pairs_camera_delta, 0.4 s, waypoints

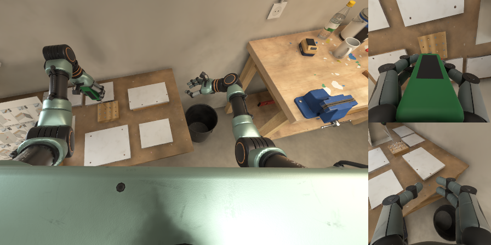R 27 -180 805, -77 -6 63, 39 -84 39, 26, tips 0 -22 146, 12 21 146, -12 21 147. L -437 -135 751, 0 43 90, -100 -1 1, 35, tips 0 26 145, 12 -27 146, -12 -26 146. Base. Camera 830, 0 -42 -91

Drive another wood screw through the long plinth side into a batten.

R: position x=+0 y=+0 z=+0 rotation rx=+0.1 ry=-0.1 rz=+0.0 grip=+1 thumb thumb_x=+0 thumb_y=+1 thumb_z=-1 index index_x=+0 index_y=+0 index_z=+0 middle middle_x=+0 middle_y=+0 middle_z=+0 | L: position x=+0 y=-2 z=-4 grip=-15 thumb thumb_x=+0 thumb_y=-43 thumb_z=-26 index index_x=+0 index_y=+34 index_z=-15 middle middle_x=+0 middle_y=+36 middle_z=-15 | base forward=+0 left=+0 turn_left=+0.0
